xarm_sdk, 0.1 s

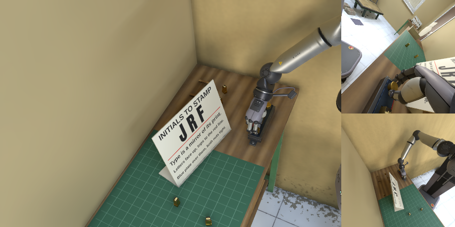R 296 -359 48, 0 0 -100, 48 88 0, 15, tips 12 25 105, 20 54 106, 5 53 105, -8 36 47. Base. Camera 325 428 1023, 22 -64 -74, -98 -18 -13
arm.set_servo_cartesian([296.2, -359.0, 48.0, -180.0, -0.2, 151.2])
arm.set_gripper_position(162)
arm.move_thumb(11.8, 25.3, 104.5)
arm.move_index(19.9, 53.6, 105.6)
arm.move_middle(4.9, 52.9, 105.0)
arm.move_ring(-8.2, 36.0, 46.7)
base.move(0.0, 0.0, 0.0)

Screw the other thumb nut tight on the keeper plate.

arm.set_servo_cartesian([295.4, -357.8, 48.4, -179.6, -0.1, 122.2])
arm.set_gripper_position(5)
arm.move_thumb(14.2, 39.7, 100.1)
arm.move_index(18.2, 44.4, 102.8)
arm.move_middle(4.8, 46.2, 102.2)
arm.move_ring(-8.2, 36.1, 46.6)
base.move(-0.1, 0.0, 0.0)
